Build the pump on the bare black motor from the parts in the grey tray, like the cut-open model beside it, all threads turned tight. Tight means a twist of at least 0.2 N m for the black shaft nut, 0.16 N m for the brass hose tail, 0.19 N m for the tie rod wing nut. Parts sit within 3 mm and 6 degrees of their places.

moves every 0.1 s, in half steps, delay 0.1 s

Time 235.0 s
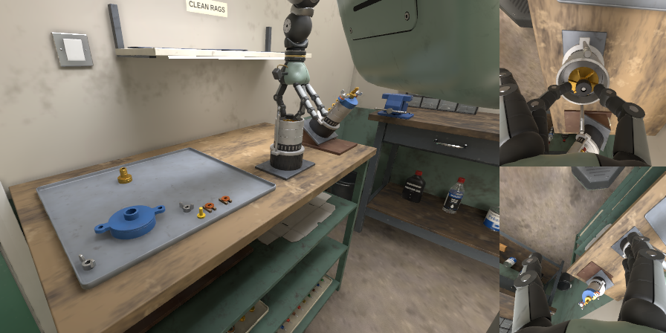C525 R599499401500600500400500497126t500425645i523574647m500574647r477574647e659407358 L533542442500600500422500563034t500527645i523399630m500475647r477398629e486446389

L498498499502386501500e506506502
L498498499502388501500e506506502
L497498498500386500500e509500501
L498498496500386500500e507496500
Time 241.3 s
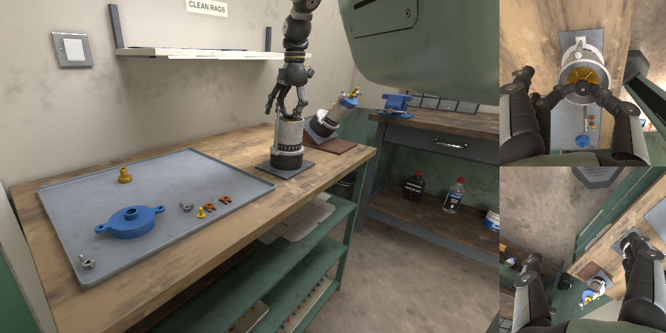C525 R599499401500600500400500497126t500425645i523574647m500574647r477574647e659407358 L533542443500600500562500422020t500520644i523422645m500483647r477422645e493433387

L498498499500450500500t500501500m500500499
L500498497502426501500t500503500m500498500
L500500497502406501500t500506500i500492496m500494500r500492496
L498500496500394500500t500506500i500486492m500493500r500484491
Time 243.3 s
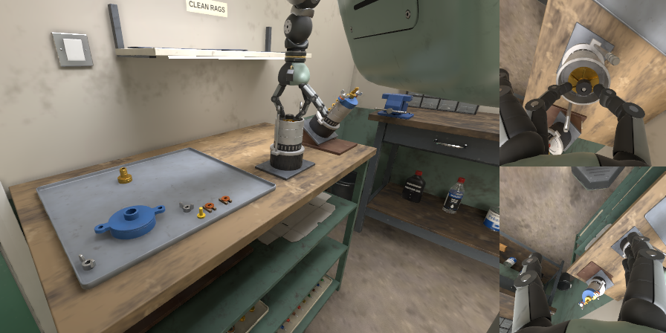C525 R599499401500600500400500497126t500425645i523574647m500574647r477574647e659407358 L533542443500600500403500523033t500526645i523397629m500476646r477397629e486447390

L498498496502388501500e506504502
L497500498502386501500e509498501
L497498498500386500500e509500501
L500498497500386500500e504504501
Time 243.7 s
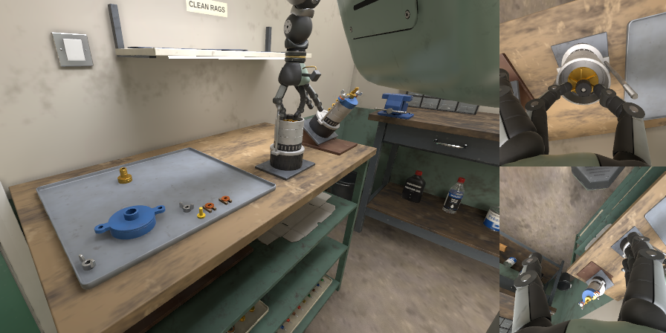C525 R599499401500600500400500497126t500425645i523574647m500574647r477574647e659407358 L533542443500600500419500441033t500526645i523397629m500476646r477397629e487447390

L498500499502384501500e502508501
L498500499502390501500e503510502
L497498498500412500500
L498498496500436500500
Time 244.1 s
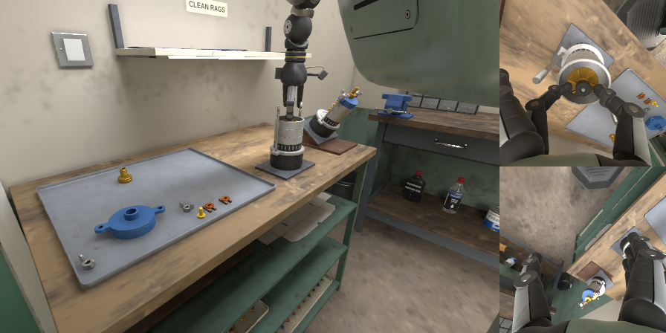C525 R599499401500600500400500497126t500425645i523574647m500574647r477574647e659407358 L533542443499600500490500401032t500526644i523397629m500476646r477397629e486448390

L498498496500466500500
hold
hold
L500498497500500500500
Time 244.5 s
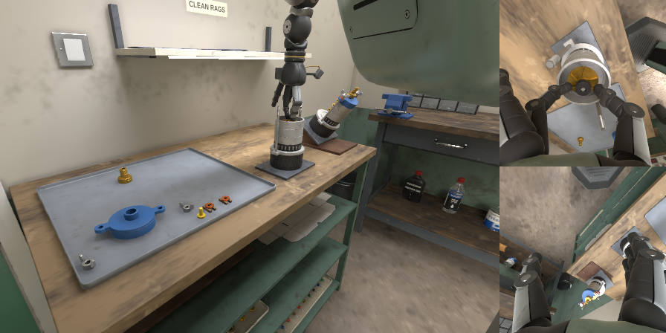C525 R599499401500600500400500497126t500425645i523574647m500574647r477574647e659407358 L533542443500600500520500402033t500526644i523397629m500476646r477397629e486450390

Lt500499500m500501500
L500500497501502498500t500496500m500505500
L500500497501506498500t500492500m500508500
L498498496500506500500t500495500m500501500
L498498496500506500500t500496499i500501502m500506498r500502502
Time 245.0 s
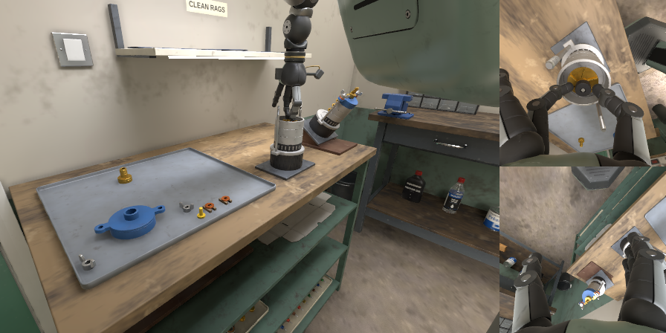C525 R599499401500600500400500497126t500425645i523574647m500574647r477574647e659407358 L533542443500600500518500402026t500523644i523397629m500479646r477397629e485450390

L500498497500516500500t500493498i500504504m500512496r500506505
L498498499500528500500t500488496i500506505m500519493e510490500
L500498497500550500500i500507506r500506505
L500496497500574500500t500488496i500508506m500517494r500506505
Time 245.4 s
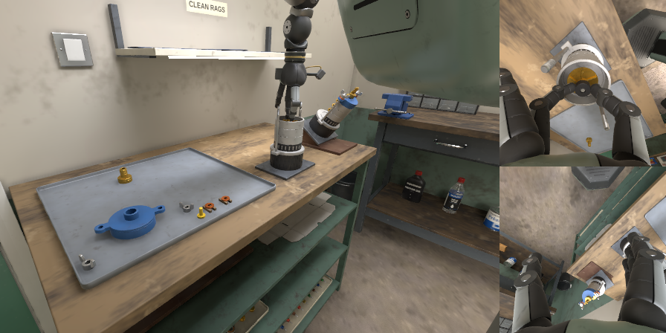C525 R599499401500600500400500497126t500425645i523574647m500574647r477574647e659407358 L533542443500600500506500400020t500520644i523400632m500483646r477402633e486448390

L500498497500594500500t500488496i500506504r500506505
L500498497501606498500r500507505e517474497
L500498497501614498500i500501501
L500498497500614500500
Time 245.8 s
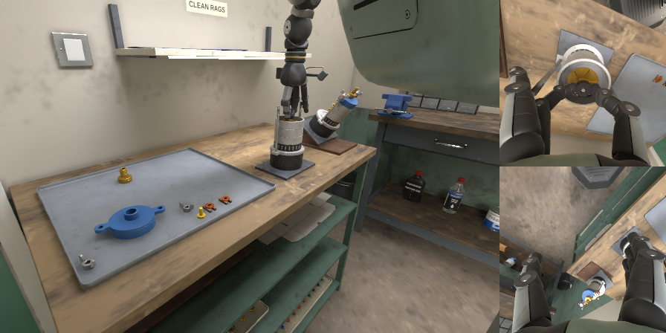C525 R599499401500600500400500497126t500425645i523574647m500574647r477574647e659407358 L533542443500600500442500418018t500520644i523413641m500484646r477408638e488444389

L500498497498612499500i500497498r500504502
L500498497498614499500
L500498497500616500500i500499499r500504502
L500498497500614500500r500505503e507498500
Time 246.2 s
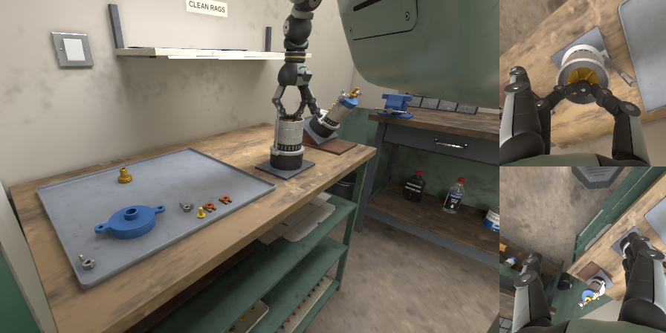C525 R599499401500600500400500497126t500425645i523574647m500574647r477574647e659407358 L533542442500600500401500490018t500520644i523412641m500484646r477413641e490438388

L500498497498614499500e499508502
L500498497498614499500e499508502
L500498497501614498500
L500498497501612498500e503498500
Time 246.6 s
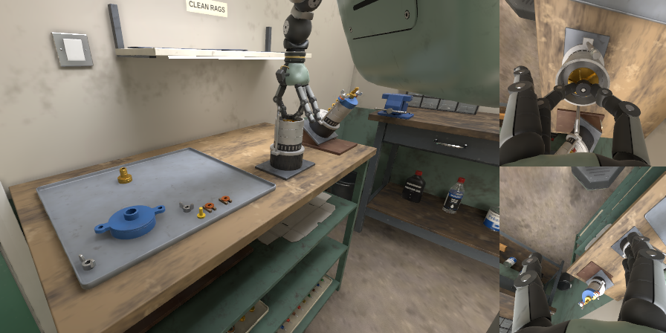C525 R599499401500600500400500497126t500425645i523574647m500574647r477574647e659407358 L533542442500600500428500569018t500520645i523415643m500484646r477418644e491437388

L500498497500614500500e506504502
L500498497500614500500e505508503
L500498497498614499500e507500500
L498498496498616499500e506504502
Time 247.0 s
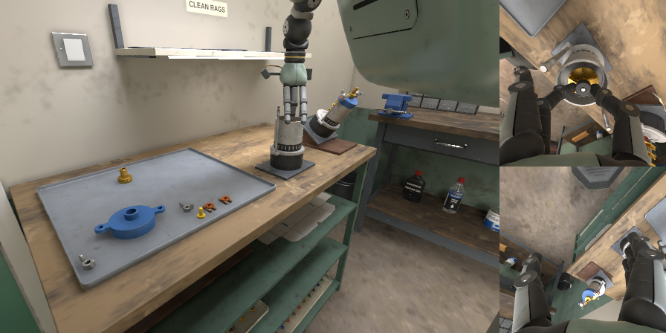C525 R599499401500600500400500497126t500425645i523574647m500574647r477574647e659407358 L533542442500600500504500600018t500520644i523415643m500484646r477418644e491437388

L498498496500614500500e504502501
L500500497500614500500e503506502
L500498497500612500500e503508502
L500498497498614499500e504504501
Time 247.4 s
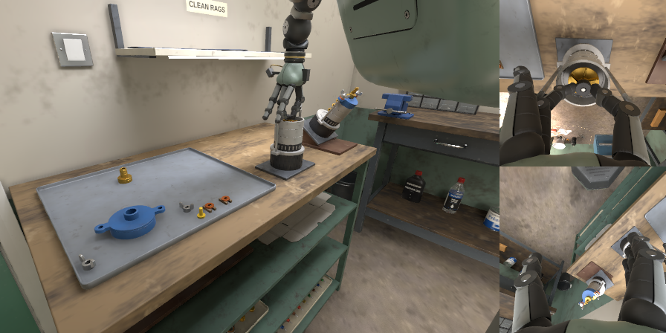C525 R599499401500600500400500497126t500425645i523574647m500574647r477574647e659407358 L533542442499600500579500561018t500520645i523415643m500484646r477418644e491436388

L500498497498614499500e509502501
L500498497498614499500e503506502
L500498497501616498500
L500498497501608498500
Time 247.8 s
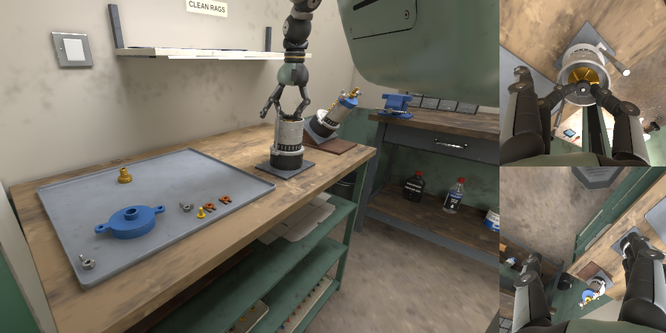C525 R599499401500600500400500497126t500425645i523574647m500574647r477574647e659407358 L533542443500600500598500480018t500519645i523415643m500484646r477418644e491436388

L500498497500588500500
L500498497500564500500
L500498497500534500500
Lt500492497m500511496
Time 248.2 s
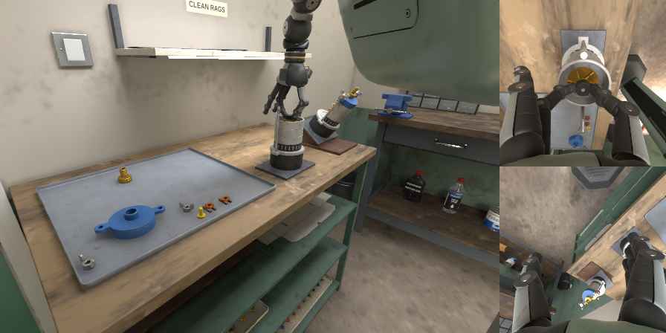C525 R599499401500600500400500497126t500425645i523574647m500574647r477574647e659407358 L533542443500600500564500424018t500519644i523415643m500484646r477418644e494432386

Lt500495498m500506498
Lr500500499
L497498498t500496499i500496498m500505499
L497498498500498500500t500499500i500499499m500502500r500499500
L497498498500494500500t500501500i500501500m500501500r500499500
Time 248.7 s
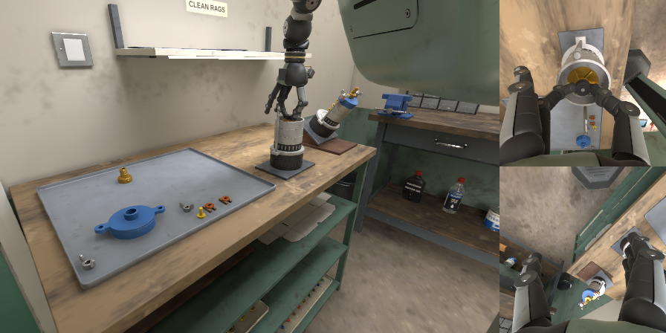C525 R599499401500600500400500497126t500425645i523574647m500574647r477574647e659407358 L533542443500600500561500421019t500520645i523415643m500483646r477419644e494432386

L498498496500484500500i500501501m500500499
L498500496500470500500i500503502m500499500
L498500496500448500500t500501500
L500498497500426500500t500503500i500499499m500497500r500498499e479538510
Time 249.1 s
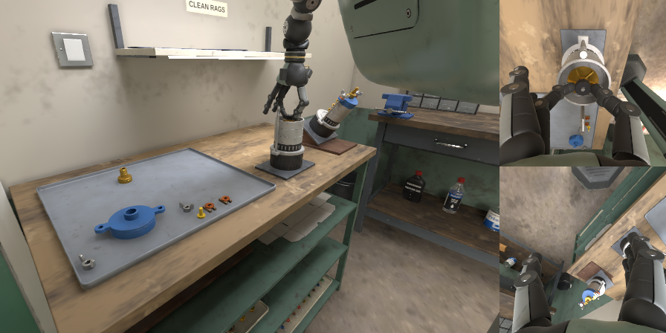C525 R599499401500600500400500497126t500425645i523574647m500574647r477574647e659407358 L533542442500600500571500429022t500521645i523415642m500481647r477418644e494433387

L500498497500406500500t500506500i500491494m500494500r500492495
L498500496500394500500i500490493m500494499r500488492
L498498496502390501500t500503500i500489492m500496500r500485489
L498498496502386501500i500490492m500499500r500488491
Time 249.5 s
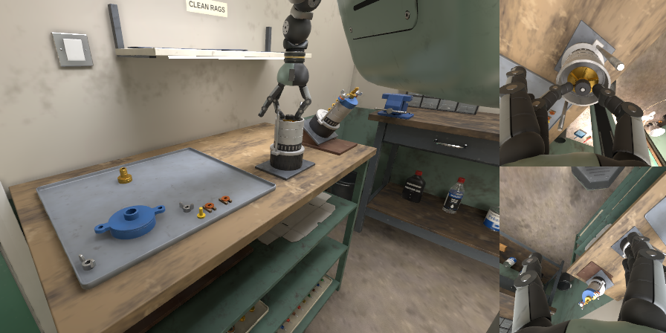C525 R599499401500600500400500497126t500425645i523574647m500574647r477574647e659407358 L533542443500600500599500488031t500525645i523411639m500476647r477412640e489440388

L500498497502384501500i500490492r500491493
L501498496500386500500r500494496e501524506
L501498496500386500500
L500498497502384501500i500498498r500498498e502518504
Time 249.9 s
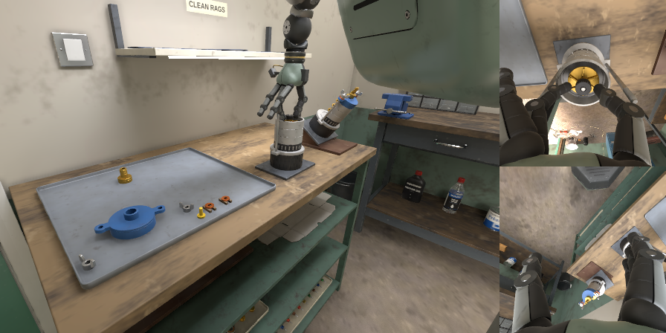C525 R599499401500600500400500497126t500425645i523574647m500574647r477574647e659407358 L533542442500600500574500568032t500526645i523400631m500476647r477399631e486446389

L498502499499386502500e510508502
L501500498500386500500e512496501
L502498497502386501500e509500501
L500496497502388501500e504502501
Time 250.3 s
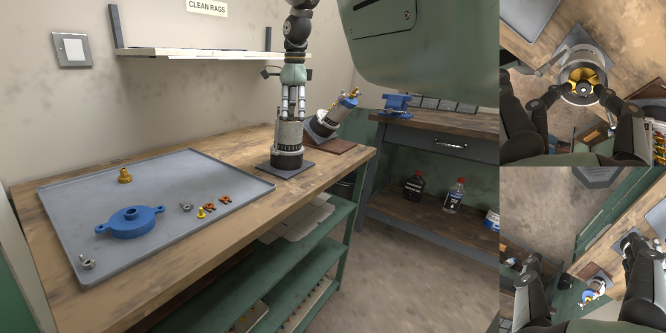C525 R599499401500600500400500497126t500425645i523574647m500574647r477574647e659407358 L533543442500600500496500600033t500526645i523398629m500476647r477398629e486447390

L500498497500386500500e507498500
L498498499500386500500
L498498499500384500500e506506502
L497500498500386500500e509498501
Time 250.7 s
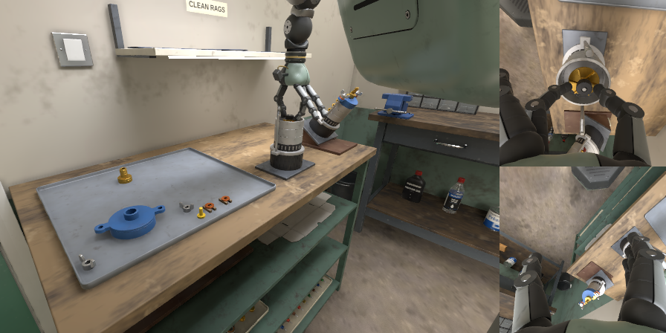C525 R599499401500600500400500497126t500425645i523574647m500574647r477574647e659407358 L533542442500600500422500562033t500526645i523398629m500476647r477398629e486447390

L500498497502388501500
L500498497502386501500e506504502
L498500496500386500500e507498500
L500496497500386500500e504502501
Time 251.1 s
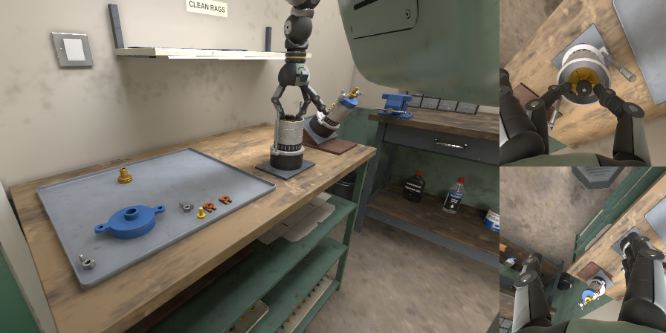C525 R599499401500600500400500497126t500425645i523574647m500574647r477574647e659407358 L533543443500600500402500481033t500526645i523398629m500476647r477398629e486447390

L498498499502386501500e506506502
L496498499502384501500e506504502
L497500500500384500500e504504501
L498500499500388500500
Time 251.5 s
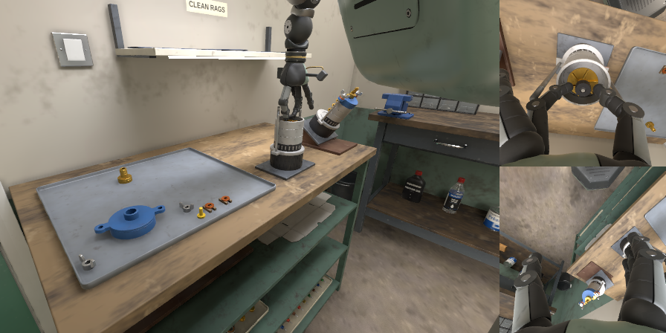C525 R599499401500600500400500497126t500425645i523574647m500574647r477574647e659407358 L533542443500600500450500413032t500526645i523398629m500477646r477398629e486447390

L498500496500410500500
L498498496500436500500
L498496496500468500500
hold
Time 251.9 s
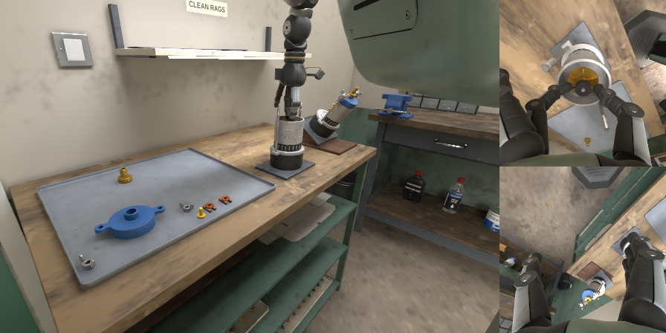C525 R599499401500600500400500497126t500425645i523574647m500574647r477574647e659407358 L533542443500600500516500401033t500526645i523398629m500476647r477398629e485451390

hold
L500500497
hold
hold
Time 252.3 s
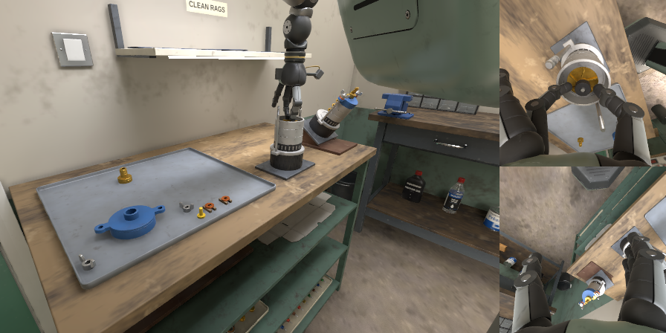C525 R599499401500600500400500497126t500425645i523574647m500574647r477574647e659407358 L533542443500600500520500402033t500526645i523398629m500476647r477398629e485451390

Lt500497500m500503500
Lt500495500m500505500
hold
Lt500495500m500505500
Lt500495500m500505500
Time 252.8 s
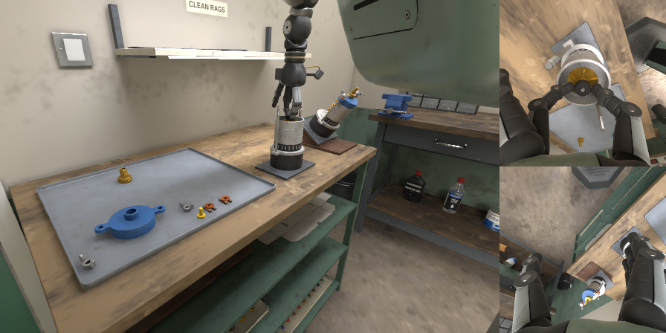C525 R599499401500600500400500497126t500425645i523574647m500574647r477574647e659407358 L533542443500600500520500402024t500522645i523398629m500480647r477398629e485451390

Lt500498500m500505500
Lt500490496i500502502m500516494r500502502
Lt500479491i500504504m500531484r500504504
Lt500471485i500506505m500542473r500506505
Li500506505m500540474r500506505
Lt500471485i500506505m500541474r500506505
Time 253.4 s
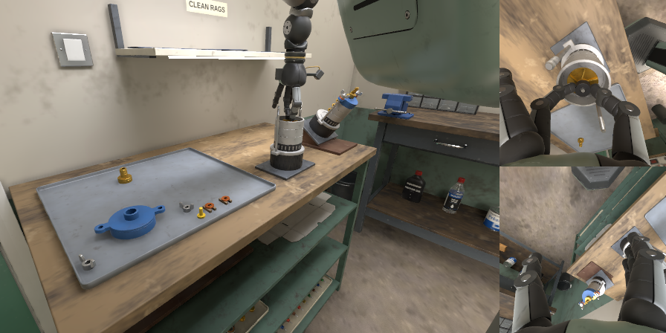C525 R599499401500600500400500497126t500425645i523574647m500574647r477574647e659407358 L533543443500600500520500402018t500519644i523401632m500483646r477400632e485451390

Li500506505m500539476r500506505
Li500507505r500507505
hold
Lr500505503
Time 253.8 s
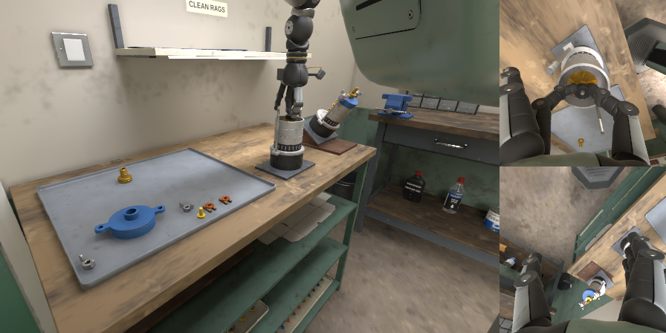C525 R600499401500600500400500497126t500425645i523574647m500574647r477574647e659407358 L534543443500600500519500402014t500517643i523407638m500485645r477407637e486451390

L495498497500500500500i500505503r500506503
Li500505503r500506503
L493498495t500475487i500505503r500506503
Li500504502r500506503
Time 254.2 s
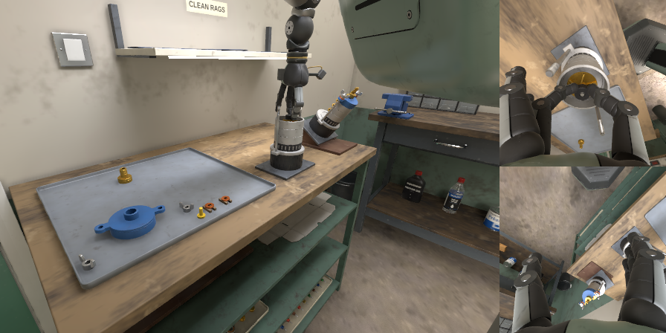C525 R600499401500600500400500497126t500425645i523574647m500574647r477574647e659407358 L535543443501600500519500402012t500516643i523413641m500486645r477415642e486451390

Lt500478489m500534480
Lt500489496i500500499m500517493r500501500
Lt500501500i500498499m500501500r500497498
Lm500499500r500496498
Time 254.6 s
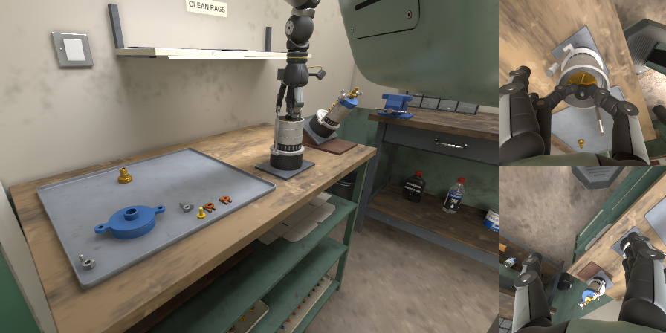C525 R600499401500600500400500497126t500425645i523574647m500574647r477574647e659407358 L535542443501600500519500402013t500516644i523417643m500486645r477420644e486451390

hold
Lt500500499m500500499
Lt500501499m500500499
Lt500506500i500497498m500496500r500497498
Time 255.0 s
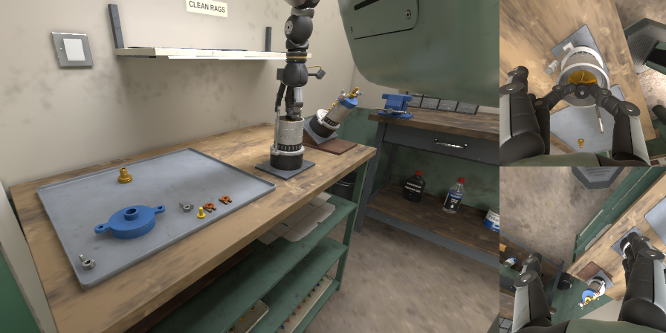C525 R599499401500600500400500497126t500425645i523574647m500574647r477574647e659407358 L534542443501600500519500402019t500518644i523415642m500482646r477416642e486451390

Lt500508501i500490493m500494501r500489494
Lt500509501i500488492m500493501r500486491
Lt500504501i500488491m500495501r500487491
Li500491493m500498501r500495496
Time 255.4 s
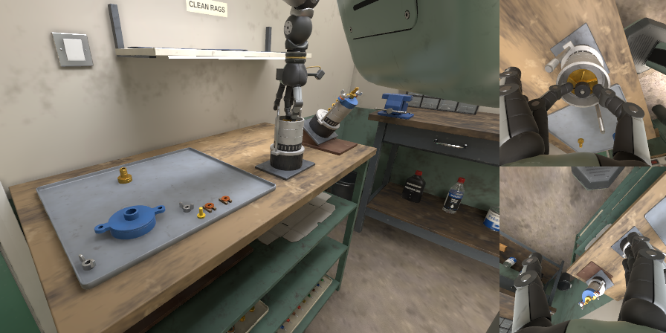C525 R599499401500600500400500497126t500425645i523574647m500574647r477574647e659407358 L533543443500600500519500402032t500526644i523406636m500477646r477404635e486451390

Li500494495r500494494
Lr500496496
Li500498498
hold
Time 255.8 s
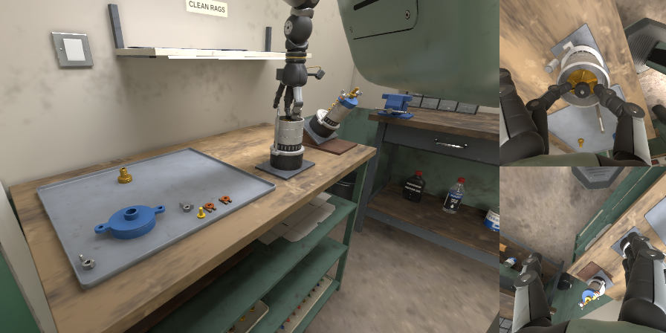C525 R599499401500600500400500497126t500425645i523574647m500574647r477574647e659407358 L534543443500600500519500402033t500526645i523398630m500475647r477399630e486451390

Li500499499r500499499
L497498498
L495498497500496500500
L491498496502492501500e503492500
L493498495502492501500e506486499
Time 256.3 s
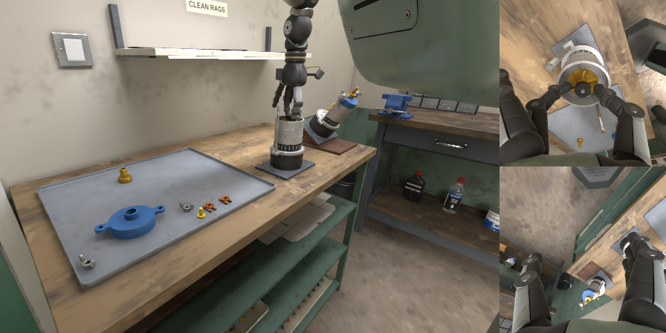C525 R599499401500600500400500497126t500425645i523574647m500574647r477574647e659407358 L533543443500600500521500402033t500526645i523397629m500475647r477398629e485451390

L497496498500494500500
L500498497500494500500
L500498497500496500500
hold
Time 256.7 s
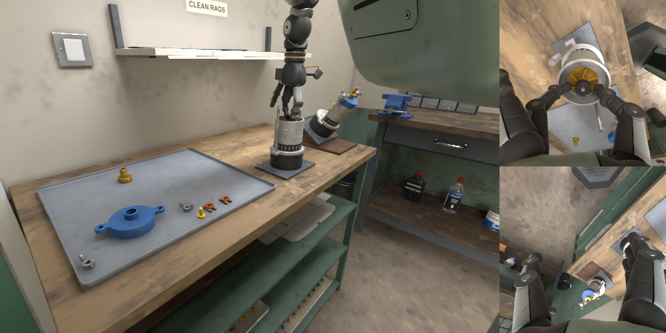C525 R599499401500600500400500497126t500425645i523574647m500574647r477574647e659407358 L533542443500600500526500403033t500526645i523397629m500475647r477398629e485449390

hold
Lm500502499
Lt500497500m500505499
Lt500496500m500506499
Lm500505500
Lt500496500m500504500
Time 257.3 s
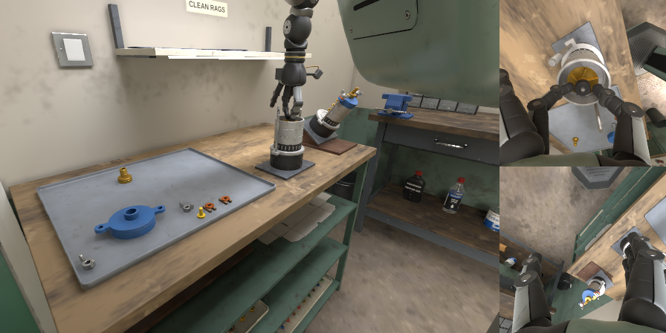C525 R599499401500600500400500497126t500425645i523574647m500574647r477574647e659407358 L533542443500600500526500403027t500524645i523397629m500480646r477398629e485449390

Lt500496500m500504500
Lt500496500m500499500
Lt500499500m500503499
Lt500488496i500504503m500520492r500502502
Lt500478490i500506505m500536481r500505504
Lt500472486i500506505m500542474r500506505
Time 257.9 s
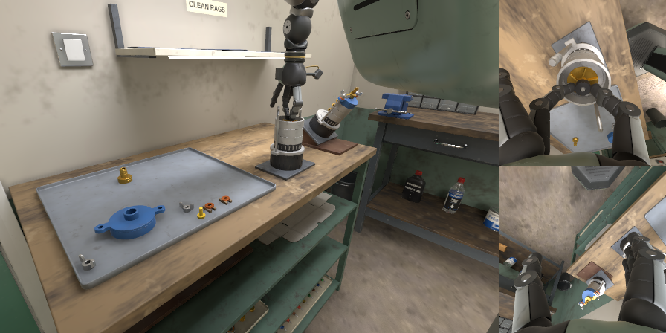C525 R599499401500600500400500497126t500425645i523574647m500574647r477574647e659407358 L533542443500600500526500403020t500520645i523399630m500483646r477398630e485449390

Li500506505m500540475r500506505
Lt500472486i500506505m500540475r500506505
Li500507505r500507505
Li500507504r500507504
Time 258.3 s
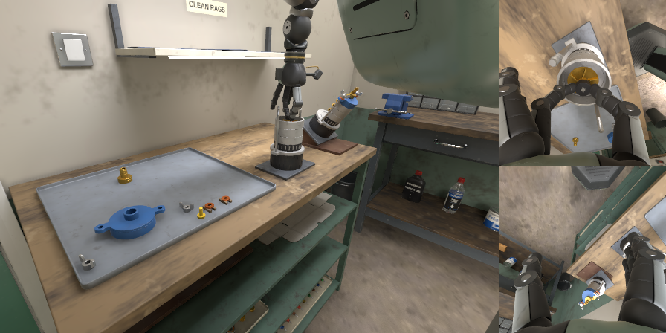C525 R599499401500600500400500497126t500425645i523574647m500574647r477574647e659407358 L533542443500600500526500403017t500519644i523406636m500484646r477405636e485449390

Li500507504r500507504
Li500507504r500507504
Li500507504r500507504
L500496497i500507504r500506503
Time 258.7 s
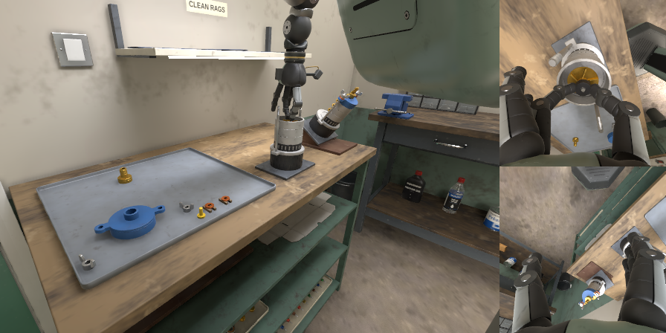C525 R599499401500600500400500497126t500425645i523574647m500574647r477574647e659407358 L533542443500600500526500403017t500519644i523414641m500484646r477414640e485449390

Li500506503r500506503
Li500505502r500505503
hold
hold
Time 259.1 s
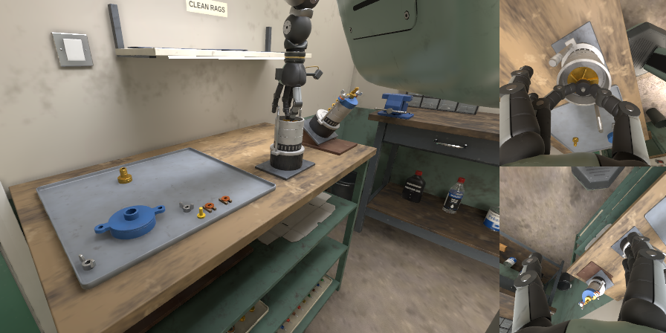C525 R599499401500600500400500497126t500425645i523574647m500574647r477574647e659407358 L533542443500600500526500403017t500519644i523421645m500484646r477420644e485449390

L500496497500510500500
L500496497500522500500
L500496497500542500500
L501496496500562500500
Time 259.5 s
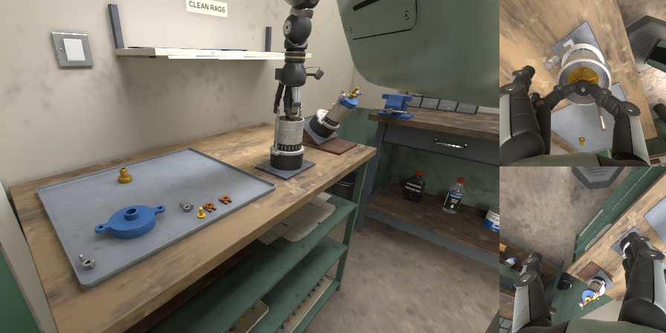C525 R599499401500600500400500497126t500425645i523574647m500574647r477574647e659407358 L533542443500600500514500401017t500519644i523423645m500484646r477422645e486449390

L501496496498580499500e514478498
L500496497498592499500
L500496497500598500500
L500496497500598500500
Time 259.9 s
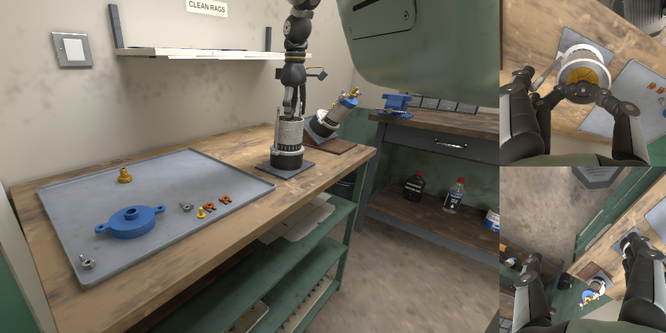C525 R599499401500600500400500497126t500425645i523574647m500574647r477574647e659407358 L533542443500600500453500412017t500519644i523422645m500484646r477422645e487445389

L500496497498598499500e518476495
L500496497498598499500
L501496496500598500500e510492500
L501496496500598500500e503506502
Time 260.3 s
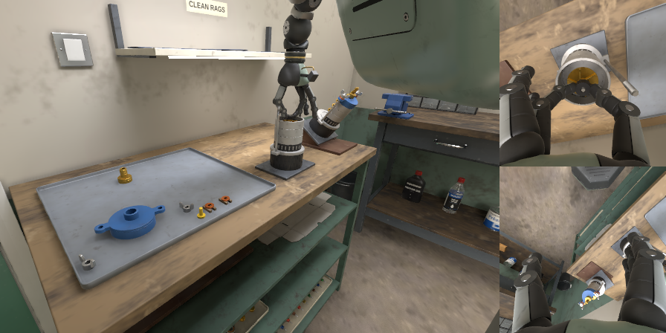C525 R599499401500600500400500497126t500425645i523574647m500574647r477574647e659407358 L533542443500600500406500467017t500519644i523422645m500484646r477421645e490439388

L501498496498598499500
L501496496498596499500e507502500
L501496496500584500500e502506501
L501498496500566500500e499508502
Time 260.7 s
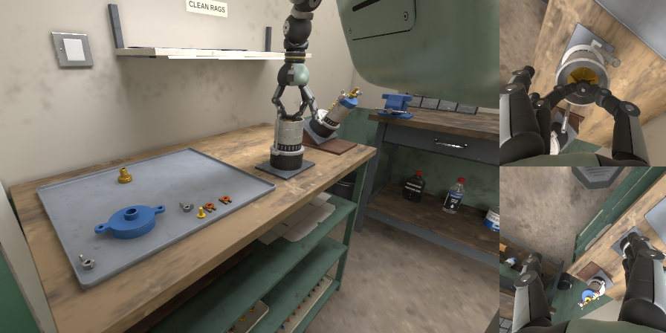C525 R599499401500600500400500497126t500425645i523574647m500574647r477574647e659407358 L533542442500600500407500537017t500519644i523422645m500484646r477422645e490439388

L501496496500550500500
L501496496500538500500
L501496496500534500500e506504502
L501496496500532500500
